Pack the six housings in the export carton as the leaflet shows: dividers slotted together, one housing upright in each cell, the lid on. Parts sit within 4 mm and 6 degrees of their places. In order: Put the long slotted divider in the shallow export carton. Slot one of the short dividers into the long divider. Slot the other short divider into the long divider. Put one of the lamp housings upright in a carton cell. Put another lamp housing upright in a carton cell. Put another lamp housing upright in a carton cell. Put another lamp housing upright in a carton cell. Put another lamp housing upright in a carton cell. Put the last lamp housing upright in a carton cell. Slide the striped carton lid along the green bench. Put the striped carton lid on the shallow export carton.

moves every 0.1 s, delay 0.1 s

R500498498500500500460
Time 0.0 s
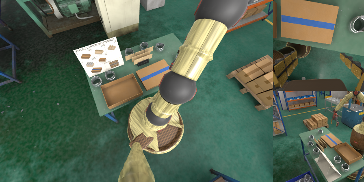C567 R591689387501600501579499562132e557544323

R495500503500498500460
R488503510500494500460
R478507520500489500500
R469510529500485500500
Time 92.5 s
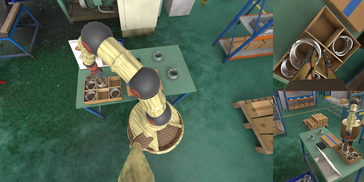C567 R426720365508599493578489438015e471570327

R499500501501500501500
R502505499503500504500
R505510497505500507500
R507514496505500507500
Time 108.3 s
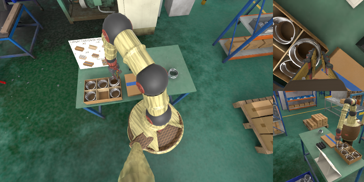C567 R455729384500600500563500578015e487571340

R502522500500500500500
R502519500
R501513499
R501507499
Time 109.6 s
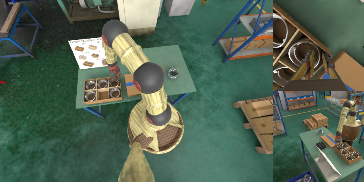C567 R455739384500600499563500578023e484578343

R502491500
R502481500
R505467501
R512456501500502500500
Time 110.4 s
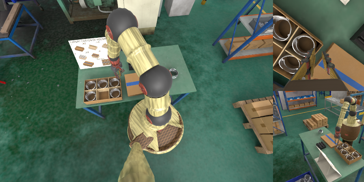C567 R467721385500600500569500572022e498562338

R561499508500512499500
R561500506500512499500
R561499506500512499500
R562499505500512499500
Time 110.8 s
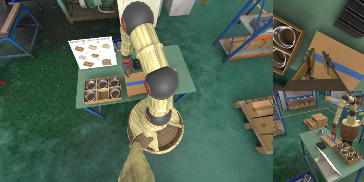C567 R491720388499600499580501560022e511560340

R562500505500512499500
R561500505500512499500
R561500506500512498500
R561499506500512498500
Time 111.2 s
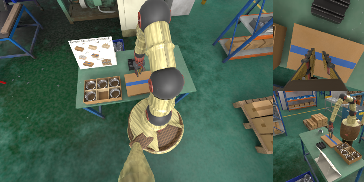C567 R515721390499600499589502546022e524560342

R561500506500512499500
R560500506501512499500
R560500506501512499500
R560499505500512498500
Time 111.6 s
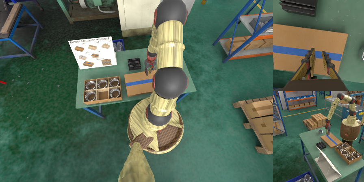C567 R539721393499600500595501531022e538561343

R561499505500512498500
R561499506500512498500
R561499506500512499500
R561500506500512499500
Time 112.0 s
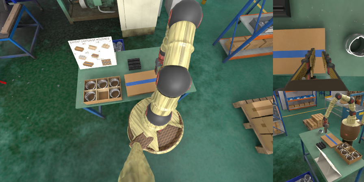C567 R562721395499600500599501515022e551563344

R561500506500512499500
R560500506500512499500
R560499507500512498500
R560500505500512498500
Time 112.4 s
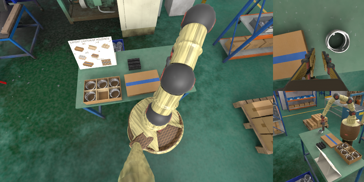C567 R586722398499600499600501498022e564567344

R558502506500511499500
R555507505501511499500
R543513504500508499500
R526517502500505499500
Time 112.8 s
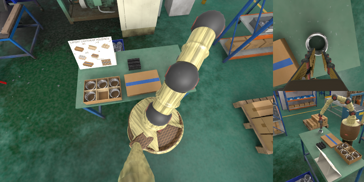C567 R609724400499600499598501483022e576574345

R511515500
R502508498501501499500
hold
hold
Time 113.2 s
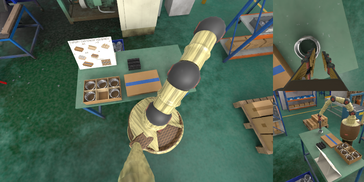C567 R613729400499600499598501480022e578578346

hold
hold
hold
R500505502500500499514
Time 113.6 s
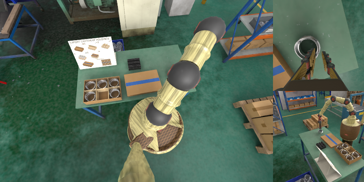C567 R613729401500600500598500480022e578578346

R499511504
R499514503500500500500
R499512501
R500511498
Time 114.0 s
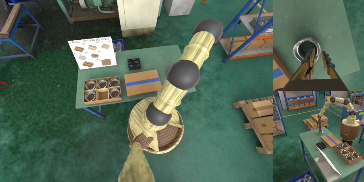C567 R613734402500600499598500480023e579582349

R500511498
R500510498
R500509499
R500505499
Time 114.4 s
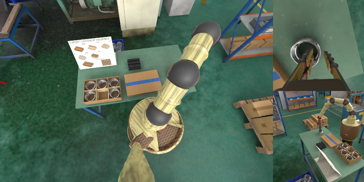C567 R613739402500600499598500480036e580586350

hold
hold
hold
R499498498
hold
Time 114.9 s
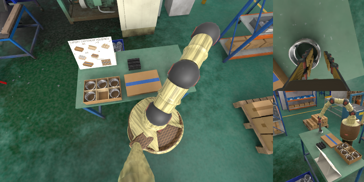C567 R613740402500600500598500480036e580586350

R498498497
hold
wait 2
R500498499500500500464
hold
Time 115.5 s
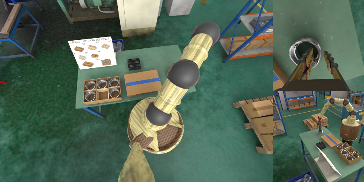C567 R613740402500600499598500480036e580586350

hold
hold
hold
hold
hold
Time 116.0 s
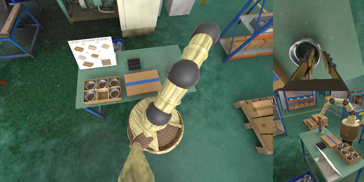C567 R613740402500600499598500480020e580586350

hold
hold
hold
R500497499
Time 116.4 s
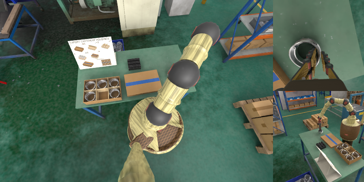C567 R613740402500600499598500480016e580586350

R500487499
R500475499
R500457499
R497446498
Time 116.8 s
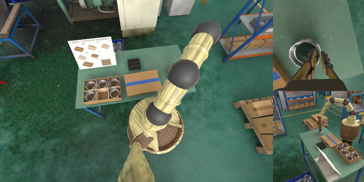C567 R612734401500600500598499480015e577580347

R486443495500497500500
R470451490500495501500
R455467486500492501500
R446480484501491501500
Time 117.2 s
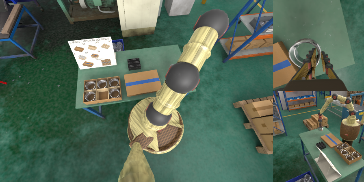C567 R605714400501600501599499484015e568564340

R441491482500490501500
R441495482501490502500
R441498482501489502500
R441498482501489502500
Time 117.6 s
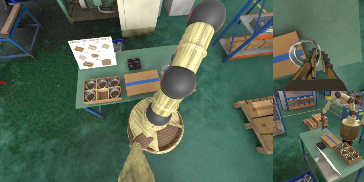C567 R583711393500600502600500498015e557557335

R441498481500490502500
R441497481500490502500
R441497481501490502500
R440497482501489502500
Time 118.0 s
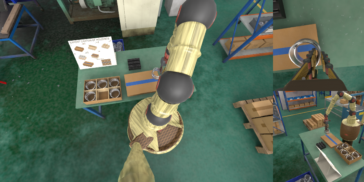C567 R559711387499600502599500512015e545553332

R440498482501489502500
R441498481501489502500
R441498481501490502500
R441497482501490502500
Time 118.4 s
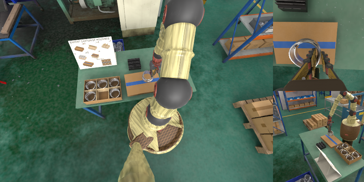C567 R536711380498600504596501527015e533550328

R441498482500490502500
R441498482500489502500
R440498482501489502500
R440498482501490502500
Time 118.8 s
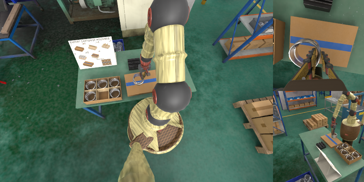C567 R513711374497600505592501540015e521548324

R440498481501490502500
R441498482501489502500
R441498482500489502500
R441498482500490502500
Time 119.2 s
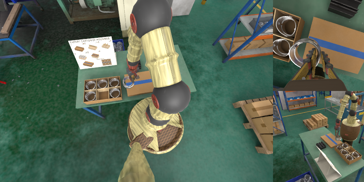C567 R489711367496600506585500553015e510548321

R440497483500490502500
R440497483501489502500
R441498483501489502500
R441498482500490502500
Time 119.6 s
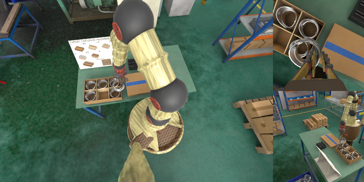C567 R466710361495600507577500564015e498550317

R441498483500490502500
R442499483500490502500
R445503484500490502500
R450507485500491502500
